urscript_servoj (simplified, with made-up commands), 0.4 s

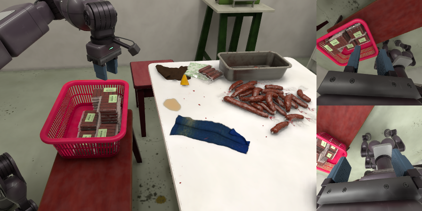R joints 153 32 -60 121 -65 100 -53, 450 88 272, 0 0 -100, 0 -100 0, 94. L joints -47 80 104 121 109 -95 24, 500 521 214, -1 -1 -100, 10 -99 0, 39. Torso joints 20. Camera 1011 98 578, -47 64 -61, 80 60 2
right: servoj([2.6626, 0.5603, -1.0459, 2.1126, -1.1347, 1.7442, -0.9293])
right: rq_move(0)
left: servoj([-0.8205, 1.3931, 1.8136, 2.1130, 1.8968, -1.6582, 0.4248])
left: rq_move(150)
set_torso([0.020])

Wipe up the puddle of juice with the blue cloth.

left: servoj([-0.8386, 1.5603, 1.6717, 1.8527, 1.7985, -1.5433, 0.3595])
